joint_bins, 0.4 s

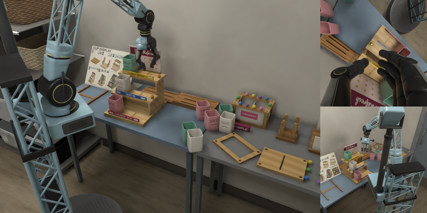R joints -8 16 8 114 -3 49 -139, 606 140 347, 1 1 -100, -91 41 -1, 25, tips 0 -26 176, 30 22 178, 0 23 178, -30 23 179. Torso joints 599. Base. Camera -137 -1249 1020, 43 74 -52, 85 -52 -3

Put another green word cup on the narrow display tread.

139 134 114 131 132 119 157 42 128 128 128 128 128 128 128 128 128 128 128 128 128 128 128 128
